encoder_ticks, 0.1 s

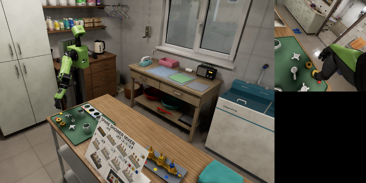R joints 55 46 58 -94 44, 544 -642 988, 0 0 -100, 21 -98 0, 53, tips 15 13 124, 24 81 125, 6 81 125, -10 40 66. Torso joints 637. Base. Camera 1664 -1356 1775, -46 76 -47, 85 53 3
2673,2575,2707,984,2547,53,15,13,124,24,81,125,6,81,125,-10,40,66,637,0,0,2048

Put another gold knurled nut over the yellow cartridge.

2672,2575,2710,983,2547,54,15,12,124,24,81,125,6,81,125,-10,40,66,637,7,0,2012
